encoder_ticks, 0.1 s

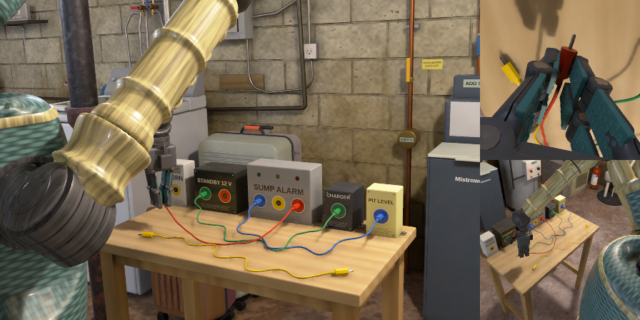R joints 134 2 54 111 -50 -49 3, 558 172 83, 0 4 -100, 97 -23 -1, 13. Torso joints 522. Camera -329 -994 507, 70 68 -22, 69 -72 -5
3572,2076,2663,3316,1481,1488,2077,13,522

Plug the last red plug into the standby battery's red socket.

3597,2068,2612,3293,1528,1503,2213,0,522
